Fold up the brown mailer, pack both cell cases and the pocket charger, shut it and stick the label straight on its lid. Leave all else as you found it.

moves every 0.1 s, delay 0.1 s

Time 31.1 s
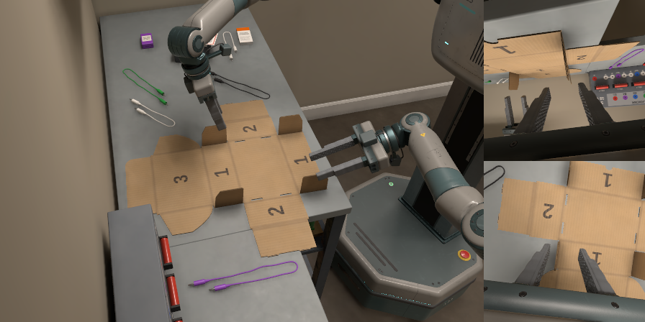C548 R484723485528596502521496402055e518649554 L548724444407532483519503402055e626689373

R474532499 L508532496494498515500e516530512
R486545500503500500500 L506548498e515528513
R495540501 L503543499
R499524501
L501509500
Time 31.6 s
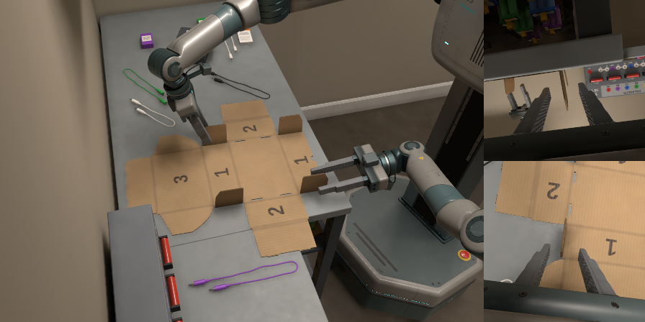C548 R475736485531595507521500402055e520655534 L550738443403514479521500402055e632701378

L502502500500500500500
hold
R502499501
hold
hold
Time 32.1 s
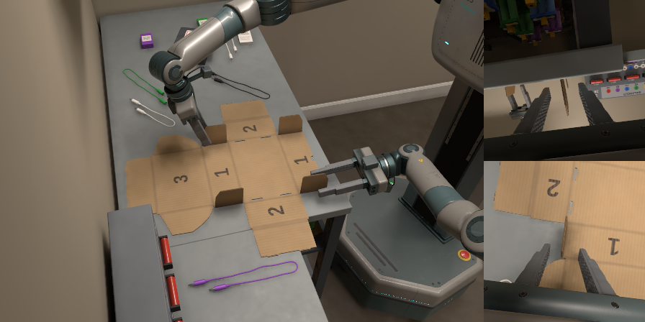C548 R475737485530595507521500402055e520656533 L550739443403514479522500402055e633702379

hold
R502499500500500500460 L501498500500500500460
R502499500500500500460 L501499500500500500460
R502499500500500500460 L501499500500500500460
R502498500500500500478 L501499500500500500482
